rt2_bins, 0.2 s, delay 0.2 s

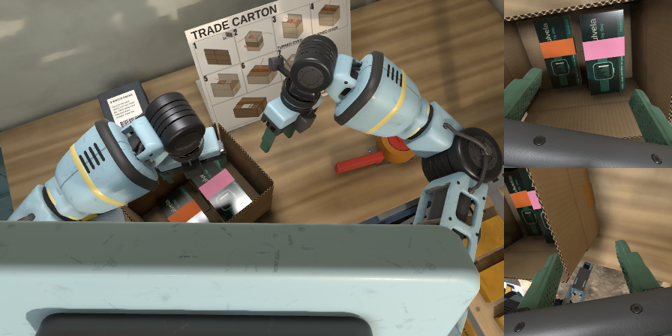R 468 -245 245, -10 30 -95, 30 -90 -32, 60. L 467 -64 249, 1 0 -100, -8 -100 0, 98. Base. Camera 181 -77 967, 32 -12 -94, -38 -93 -1

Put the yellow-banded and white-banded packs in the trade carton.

0 128 128 128 128 128 128 116 127 174 127 128 129 87 27 128 128 128
